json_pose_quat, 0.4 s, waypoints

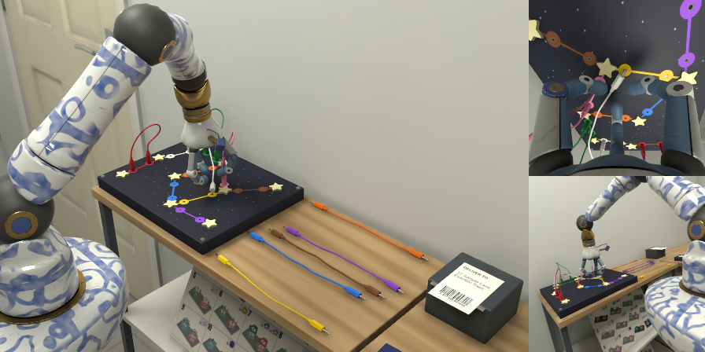R 532 112 61, 8 -8 -99, -74 66 -12, 30, tips 0 -23 132, 20 12 132, -20 12 133. Base. Camera -247 -901 788, 59 63 -50, 72 -69 -2
{"arm": {"position": [0.532, 0.112, 0.061], "rotation": [0.022, -0.406, 0.912, -0.054], "gripper": 0.030, "thumb": [0.000, -0.023, 0.132], "index": [0.020, 0.012, 0.132], "middle": [-0.020, 0.012, 0.133]}, "base": [0.000, 0.000, 0.000]}

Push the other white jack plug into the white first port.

{"arm": {"position": [0.530, 0.111, 0.035], "rotation": [0.023, -0.399, 0.915, -0.057], "gripper": 0.031, "thumb": [0.000, -0.023, 0.133], "index": [0.022, 0.012, 0.132], "middle": [-0.020, 0.012, 0.132]}}
